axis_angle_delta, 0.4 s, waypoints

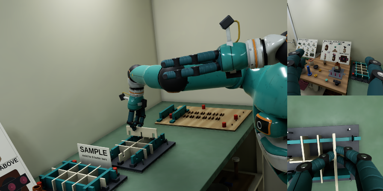R 445 -490 902, 10 -18 -98, -77 -64 4, 0, tips 0 -8 144, 12 8 146, -12 7 146. L 512 169 1260, 86 -50 -7, -51 -86 -8, 126, tips 0 75 145, 12 -74 147, -12 -74 147. Base. Camera 789 851 1394, -27 -93 -25, -94 31 -11

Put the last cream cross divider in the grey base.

right position: -0.1 0.0 -0.5; rotation: -0.68 0.73 -0.02 2.0; thumb: 0.0 2.2 -1.3; index: 0.0 -1.7 -0.9; middle: 0.0 -1.8 -1.0
left position: 0.0 0.0 0.0
